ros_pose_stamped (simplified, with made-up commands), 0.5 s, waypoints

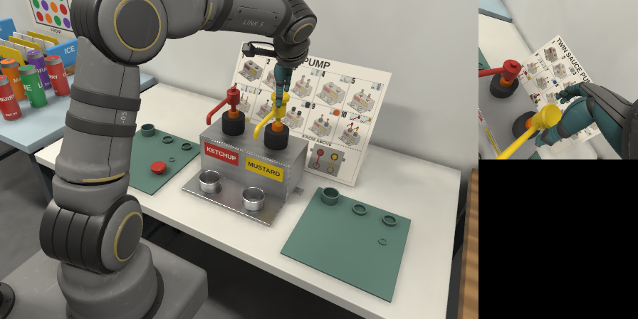R 554 -51 248, -4 0 -100, 96 28 -3, 72, tips 13 -4 105, 20 81 106, 6 80 105. Base. Camera -136 -322 616, 70 38 -60, 49 -87 2
pose: {position: {x: 0.5537, y: -0.0515, z: 0.2476}, orientation: {x: -0.599, y: -0.801, z: 0.010, w: 0.015}}
gripper: {position: 0.0715}
thumb: {thumb_x: 0.0129, thumb_y: -0.0036, thumb_z: 0.1049}
index: {index_x: 0.0199, index_y: 0.0809, index_z: 0.1058}
middle: {middle_x: 0.0056, middle_y: 0.0803, middle_z: 0.1052}
base: {forward: 0.0000, left: 0.0000, turn_left: 0.000}

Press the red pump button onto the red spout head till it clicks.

pose: {position: {x: 0.5501, y: -0.0431, z: 0.2748}, orientation: {x: -0.600, y: -0.800, z: 0.009, w: 0.013}}
gripper: {position: 0.0744}
thumb: {thumb_x: 0.0130, thumb_y: -0.0043, thumb_z: 0.1048}
index: {index_x: 0.0197, index_y: 0.0823, index_z: 0.1057}
middle: {middle_x: 0.0056, middle_y: 0.0828, middle_z: 0.1052}
base: {forward: 0.0003, left: 0.0006, turn_left: 0.000}
